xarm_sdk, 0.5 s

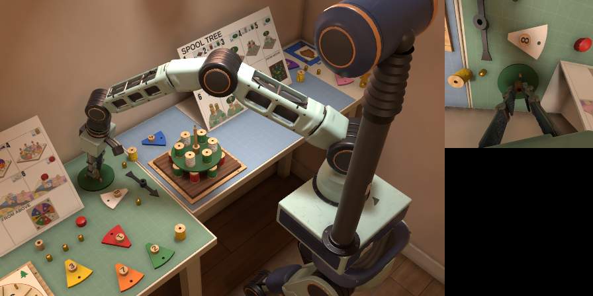R 618 420 47, 24 12 -96, -45 89 0, 20. Base. Camera -401 780 1125, 54 -46 -70, -65 -76 0
arm.set_servo_cartesian([617.8, 419.6, 47.3, 179.9, 15.4, -153.3])
arm.set_gripper_position(124)
base.move(0.0, 0.0, 0.0)

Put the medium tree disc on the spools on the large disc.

arm.set_servo_cartesian([615.0, 415.6, 72.1, 179.9, 15.4, -153.3])
arm.set_gripper_position(75)
